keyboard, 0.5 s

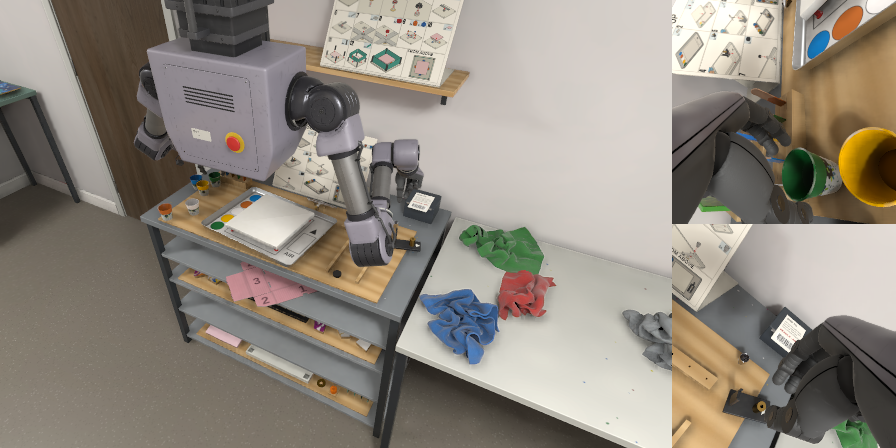R 231 767 1146, -4 100 -8, 39 9 92, 21, tips 15 29 124, 22 65 125, 5 65 125, -11 40 66, -27 38 59. L -506 943 1566, -2 93 37, -100 0 -6, 60, tips 15 -9 124, 24 -84 125, 5 -85 125, -11 -40 66, -27 -38 59. Base. Camera 1019, 1 61 79, 100 -2 0

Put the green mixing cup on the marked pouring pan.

R> x1 L> d2 f20
